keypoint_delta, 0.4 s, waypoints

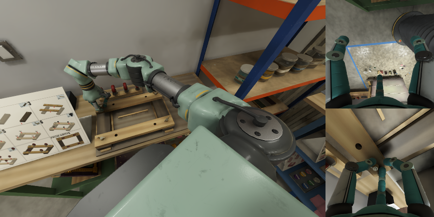R -348 528 425, 0 100 -1, -71 -1 -71, 19, tips 0 -19 147, 16 9 146, -8 13 145. L -510 321 -101, 0 100 0, 74 0 68, 142, tips 0 82 147, 71 -41 147, -71 -41 147. Base. Head -42 52. Camera 603, 0 79 62, 100 0 0

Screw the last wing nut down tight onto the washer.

R498505508513500512489501492t500504498i500500500m465488504 L499500502500501500500501500 B500500500
